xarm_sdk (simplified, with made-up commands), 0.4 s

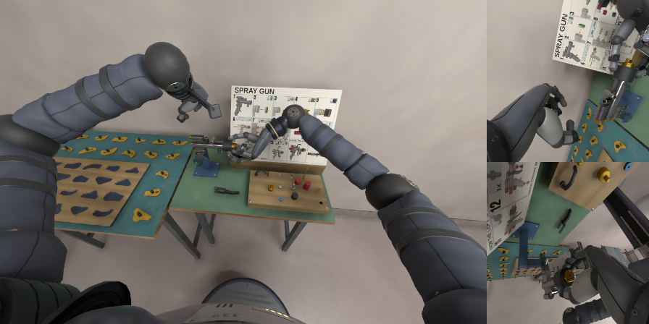R 535 101 1019, -1 100 -2, -58 -2 -81, 32, tips 15 22 124, 24 69 125, 5 69 125, -10 41 57, -21 40 52. L 548 227 1122, 17 50 -85, -94 33 0, 18, tips 17 -24 106, 17 -70 107, 6 -43 75, -10 -40 66, -22 -39 60. Base. Camera 129 10 1394, 67 8 -74, 12 -99 0
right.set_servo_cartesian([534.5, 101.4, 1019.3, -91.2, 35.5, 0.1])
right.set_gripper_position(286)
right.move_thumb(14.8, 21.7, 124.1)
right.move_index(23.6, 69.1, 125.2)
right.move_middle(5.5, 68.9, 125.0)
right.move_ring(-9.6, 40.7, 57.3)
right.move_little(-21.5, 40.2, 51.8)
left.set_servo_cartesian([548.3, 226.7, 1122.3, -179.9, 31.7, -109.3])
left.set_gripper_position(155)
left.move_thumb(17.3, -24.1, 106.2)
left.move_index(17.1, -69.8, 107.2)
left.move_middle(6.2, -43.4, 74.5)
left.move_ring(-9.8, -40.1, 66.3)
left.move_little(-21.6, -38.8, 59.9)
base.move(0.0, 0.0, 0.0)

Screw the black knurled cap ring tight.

right.set_servo_cartesian([535.7, 101.1, 1019.0, -91.1, 35.5, 0.0])
right.set_gripper_position(396)
right.move_thumb(14.7, 16.5, 124.4)
right.move_index(23.8, 75.9, 125.4)
right.move_middle(5.4, 76.2, 125.4)
right.move_ring(-9.6, 40.1, 60.4)
right.move_little(-21.5, 39.7, 55.2)
left.set_servo_cartesian([548.3, 226.8, 1122.2, -179.9, 31.7, -109.3])
left.set_gripper_position(152)
left.move_thumb(17.2, -23.9, 106.3)
left.move_index(17.1, -69.9, 107.3)
left.move_middle(6.1, -43.4, 74.6)
left.move_ring(-9.9, -40.1, 66.5)
left.move_little(-21.4, -38.8, 60.0)
